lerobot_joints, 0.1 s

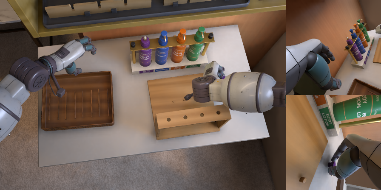R joints 108 44 -120 105 28 -89 71, 711 -346 24, -7 -68 -73, 99 -10 0, 8, tips 22 39 153, 23 77 155, 9 56 78. L joints 111 66 -93 108 89 -30 -1, 756 235 268, 23 -21 -95, -71 63 -31, 67, tips 22 -14 153, 30 -102 155, 6 -102 154. Torso joints 481. Base. Camera 263 77 1195, 33 -4 -94, -13 -99 0
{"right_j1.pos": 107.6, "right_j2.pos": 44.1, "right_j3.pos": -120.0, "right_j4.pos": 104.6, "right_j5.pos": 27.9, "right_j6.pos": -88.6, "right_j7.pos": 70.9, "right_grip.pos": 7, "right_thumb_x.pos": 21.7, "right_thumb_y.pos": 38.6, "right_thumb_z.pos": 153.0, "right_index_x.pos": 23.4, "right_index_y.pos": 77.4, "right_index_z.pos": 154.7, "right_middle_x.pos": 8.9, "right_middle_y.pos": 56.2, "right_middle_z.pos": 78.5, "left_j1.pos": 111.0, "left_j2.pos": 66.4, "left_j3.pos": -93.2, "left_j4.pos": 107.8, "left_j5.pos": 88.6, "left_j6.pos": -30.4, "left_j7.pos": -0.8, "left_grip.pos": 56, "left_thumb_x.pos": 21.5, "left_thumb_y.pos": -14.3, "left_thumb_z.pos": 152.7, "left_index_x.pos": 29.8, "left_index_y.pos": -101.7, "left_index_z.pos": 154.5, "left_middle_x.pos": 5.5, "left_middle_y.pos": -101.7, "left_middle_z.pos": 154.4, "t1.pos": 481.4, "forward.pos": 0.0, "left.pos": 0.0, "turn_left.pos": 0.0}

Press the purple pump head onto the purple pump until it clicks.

{"right_j1.pos": 107.6, "right_j2.pos": 44.2, "right_j3.pos": -120.0, "right_j4.pos": 104.6, "right_j5.pos": 27.9, "right_j6.pos": -88.6, "right_j7.pos": 70.9, "right_grip.pos": 7, "right_thumb_x.pos": 22.3, "right_thumb_y.pos": 38.4, "right_thumb_z.pos": 152.9, "right_index_x.pos": 23.5, "right_index_y.pos": 78.1, "right_index_z.pos": 154.7, "right_middle_x.pos": 8.9, "right_middle_y.pos": 56.4, "right_middle_z.pos": 78.6, "left_j1.pos": 111.0, "left_j2.pos": 66.4, "left_j3.pos": -93.2, "left_j4.pos": 107.8, "left_j5.pos": 88.6, "left_j6.pos": -30.4, "left_j7.pos": -0.8, "left_grip.pos": 56, "left_thumb_x.pos": 21.5, "left_thumb_y.pos": -13.9, "left_thumb_z.pos": 152.8, "left_index_x.pos": 29.7, "left_index_y.pos": -102.3, "left_index_z.pos": 154.3, "left_middle_x.pos": 5.6, "left_middle_y.pos": -102.4, "left_middle_z.pos": 154.1, "t1.pos": 481.3, "forward.pos": 0.1, "left.pos": 0.0, "turn_left.pos": 0.0}
